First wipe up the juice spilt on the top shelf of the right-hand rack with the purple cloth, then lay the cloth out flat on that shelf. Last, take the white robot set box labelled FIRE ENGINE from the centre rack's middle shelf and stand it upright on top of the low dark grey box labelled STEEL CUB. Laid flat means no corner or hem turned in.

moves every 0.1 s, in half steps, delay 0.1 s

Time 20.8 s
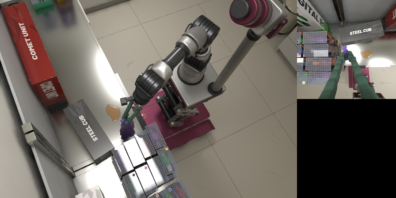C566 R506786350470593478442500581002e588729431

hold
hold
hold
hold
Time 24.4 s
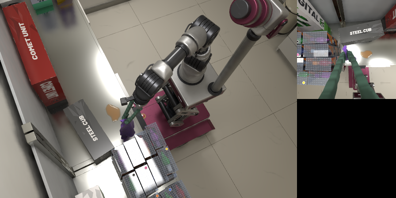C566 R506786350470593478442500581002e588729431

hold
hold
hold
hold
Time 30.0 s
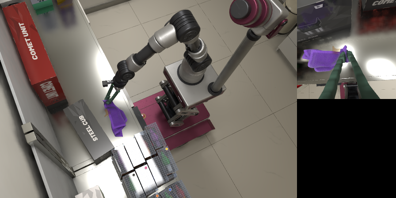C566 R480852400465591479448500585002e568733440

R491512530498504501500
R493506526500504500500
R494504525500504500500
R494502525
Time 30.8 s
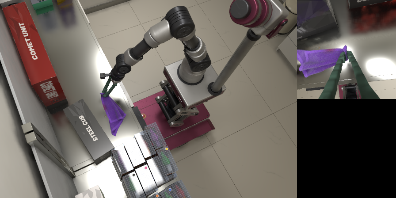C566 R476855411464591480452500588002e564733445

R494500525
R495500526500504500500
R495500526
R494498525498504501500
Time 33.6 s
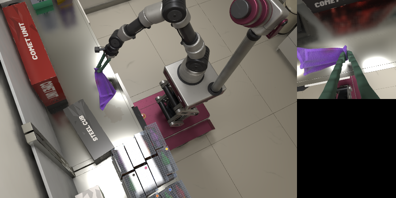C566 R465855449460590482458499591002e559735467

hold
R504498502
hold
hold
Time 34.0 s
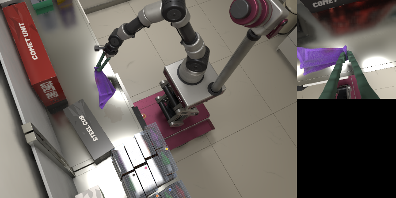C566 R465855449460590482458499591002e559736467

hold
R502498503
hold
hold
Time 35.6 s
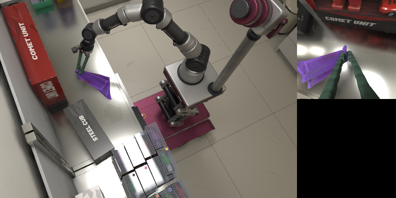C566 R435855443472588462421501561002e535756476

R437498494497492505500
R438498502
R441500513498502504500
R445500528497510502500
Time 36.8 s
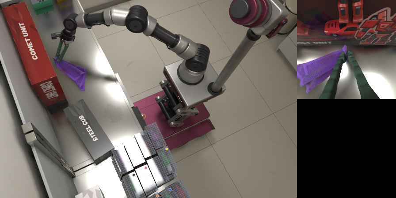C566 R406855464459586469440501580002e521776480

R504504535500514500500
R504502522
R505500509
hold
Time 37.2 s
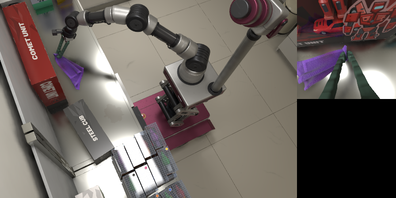C566 R406856469457586471445501583002e521775481

hold
R503498508500502500512
R501498512500502500524
R501500514
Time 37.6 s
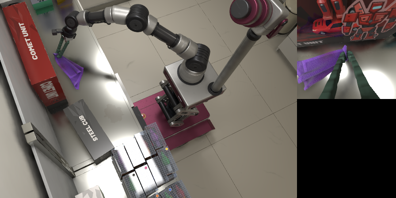C566 R406856470457586472445500584019e521776481

R501496514
R501474514
R501450512
R508438504500506500500
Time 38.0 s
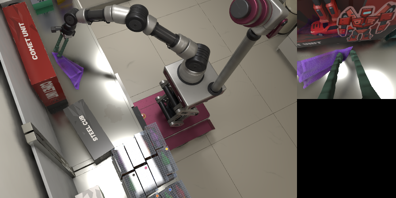C566 R405851472457586472446500584026e521776481

R515442490499512498504
R527462466500524497500
R539490449502534496504
R545502437502536496500
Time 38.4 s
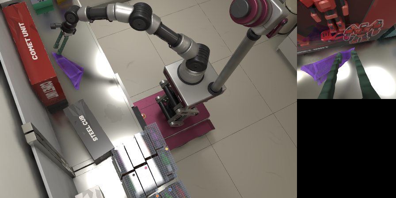C566 R409844466455587479461501592032e527764473

R548506437502536496500
R547506440501538494500
R546506439502538493505
R548504437502538493500
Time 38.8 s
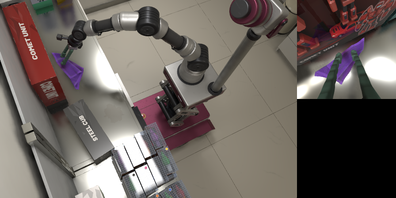C566 R419845452454588493487502599037e534754456

R546504439501538494500
R546504441502536496500
R542504447503534495503
R534504456502526496500
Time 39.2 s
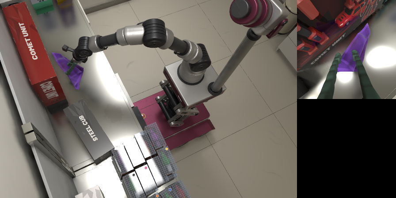C566 R428846439456590506514501599040e540751437

R525504470500518497500
R514500489500510497500
hold
hold
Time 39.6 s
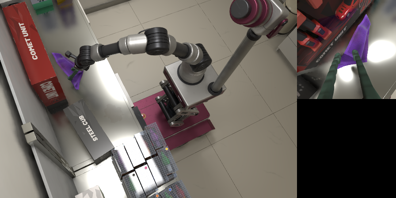C566 R431847435459591510523500597040e542752431

hold
R499500506500508500497
R495504509500518500495
R489506511500526500500
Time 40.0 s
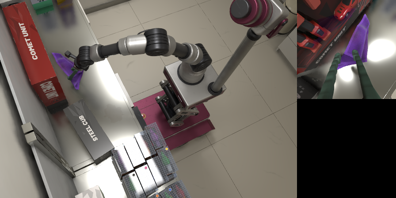C566 R430848436460591512529500596035e541753430

R487508515499532498500
R485506517499534498500
R486508518499534498495
R488508517499534498500
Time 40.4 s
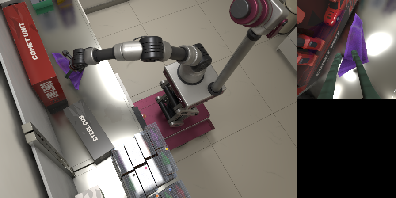C566 R426850439465592521552500586030e535761425

R487508515500532500500
R490506516500528500500
R493506513500524500500
R496512511500516500500
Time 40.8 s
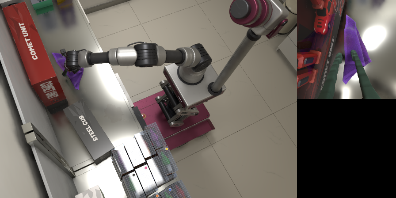C566 R423851442472592527569500572030e530769423

R497520510500508500497
R499524508500504500500
R501520507
R504512505
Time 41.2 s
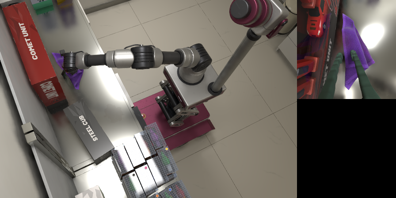C566 R421856443473592528572500569027e527773423

hold
hold
hold
R504498502
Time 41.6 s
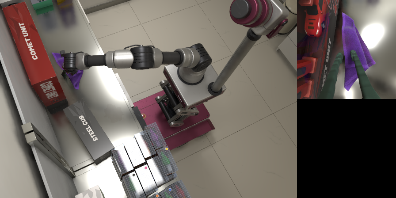C566 R421857443473592528572500569027e527773423

R501494502
R497494502
R494498502
R496502501
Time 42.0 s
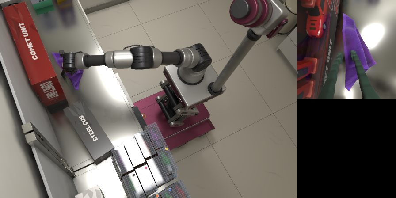C566 R420856443473592528572500569027e526774423

R500506500
hold
hold
hold
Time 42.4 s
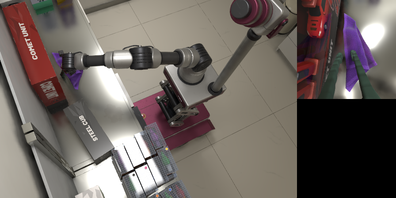C566 R419857443473592528572500569028e525775423

hold
R504504502
hold
R504506502
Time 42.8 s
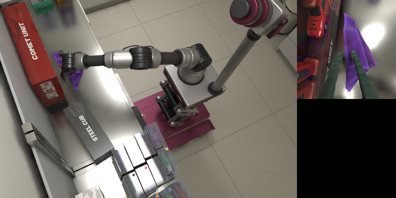C566 R420857443473592528572500569027e526775423

R504506502498500501492
R508504504
R511506507500500500484
R511506507
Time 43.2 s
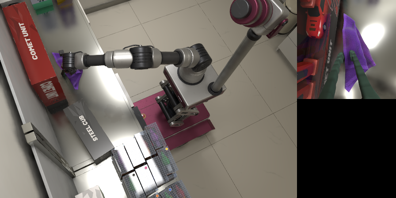C566 R420857443473592528572500569011e526774424

R508504507498500501494
R512504509
R511504507
hold
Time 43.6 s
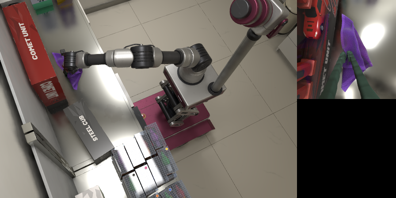C566 R421857444473592528572500569003e527772424

R507506505
hold
hold
hold
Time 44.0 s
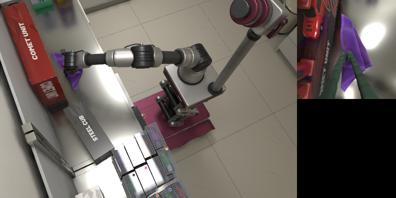C566 R421857444472592528572501569003e527772424

hold
hold
hold
hold
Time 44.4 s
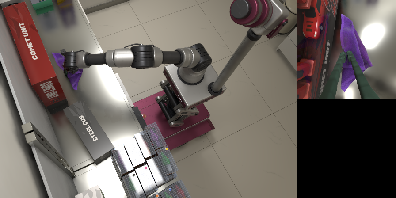C566 R421857444472592528572501569003e527772424

hold
hold
hold
hold
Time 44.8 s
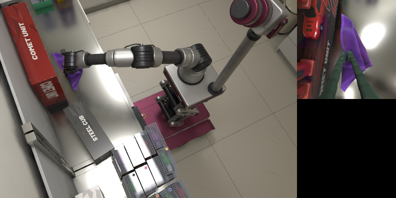C566 R421857444472592528572501569003e527772424

hold
hold
hold
hold
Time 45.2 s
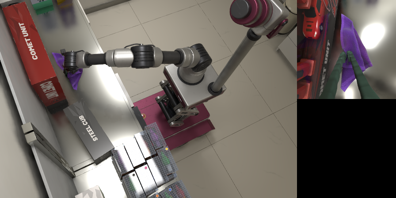C566 R421857444472592528572501569003e527772424

hold
hold
hold
R509492505
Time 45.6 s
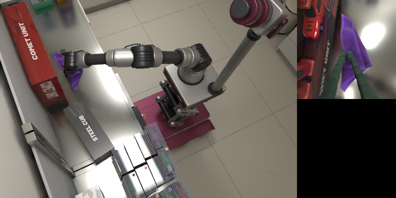C566 R421857444472592528572501569003e527772424

R514484512
R520476515500496500500
R522470516498494501500
R526470517498490501500
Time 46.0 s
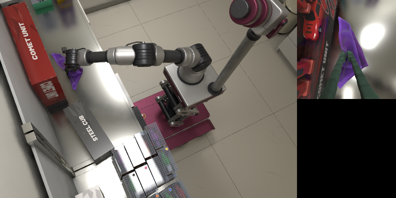C566 R425853447472592527570501571003e530767425

R530472522497488500500
R530474522496488501500
R525476519496490501500
R516484510
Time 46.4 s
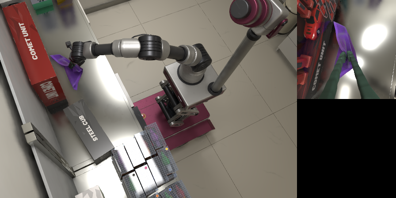C566 R430848451469593522564503577003e536758429

R508494504
hold
hold
hold
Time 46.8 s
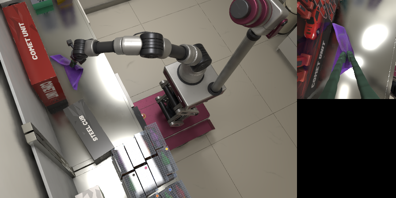C566 R431847451470593522564503577003e537757430

R509494508498490501500
R517490515497480502500
R523482523495472504500
R527482525494466505500
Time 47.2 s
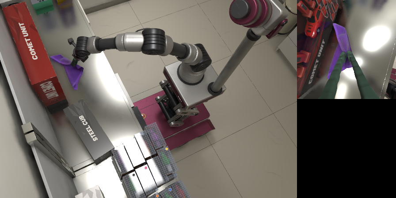C566 R433846453466593516553505585003e540752435

R528482526494464505500
R528484529494462505500
R523488530491464505500
R519496534491464505500
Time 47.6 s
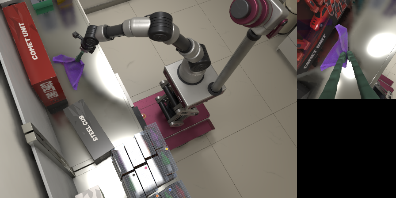C566 R438843459460591501527511596003e546743450

R511502537490464503500
R511506540488464504500
R509506541488464504500
R510508543488464504500
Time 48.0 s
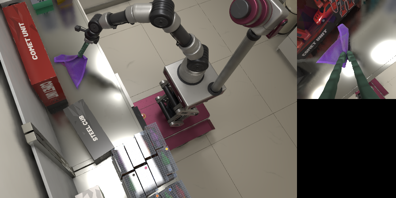C566 R440844466459590484501518598003e547743468

R506512543490462503500
R504516548491462505500
R500518548495464507500
R498520552498464507500
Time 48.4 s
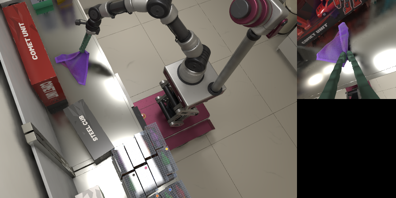C566 R440847476463587468474523594003e544749484

R495522549499464506500
R496522546499468506500
R498518537501474504500
R501512524501482504500
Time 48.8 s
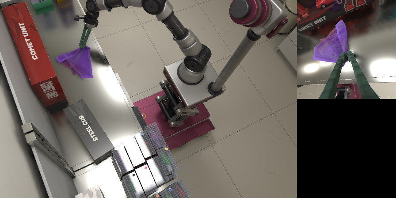C566 R439852485469586460451522585003e540758495

R503504513
hold
hold
hold
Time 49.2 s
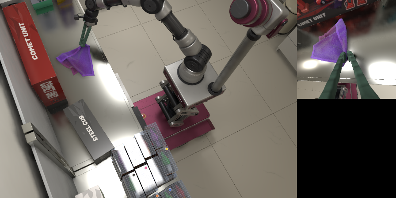C566 R439853487469586459448521583003e539759496

hold
R504500502500498500500
R500498510502496503500
R494498525509496508500
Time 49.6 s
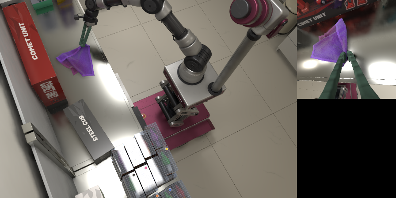C566 R439853487469586459447520582003e539760497

R486498541513496513500
R481496550514496515500
R474498551511502511500
R465502546506510508500
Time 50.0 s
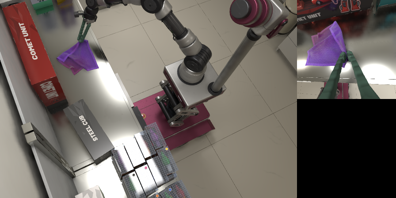C566 R434852497462586467444507583003e539761499

R461506538501518504500
R460506534497524500500
R466504531496526498500
R475502530493524498500
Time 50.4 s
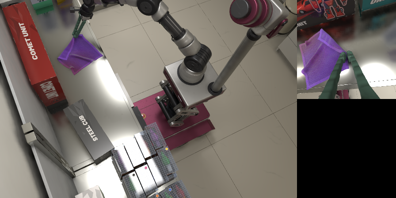C566 R425854504457586472458508590003e534767499

R484502525493522498500
R490502520496518498500
R495500514497510500500
R501498507498504501500
